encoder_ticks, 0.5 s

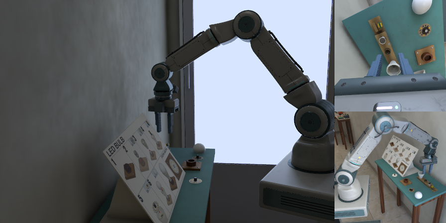R joints 4 33 20 91 -13 58 -78, 598 89 876, -1 0 -100, -99 -12 1, 37. Torso joints 410. Camera -215 1297 1276, 54 -81 -22, -84 -55 -3
2098,2429,2272,3088,1903,2706,1162,37,410

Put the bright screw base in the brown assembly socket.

2129,2516,2295,3054,1845,2662,987,37,410
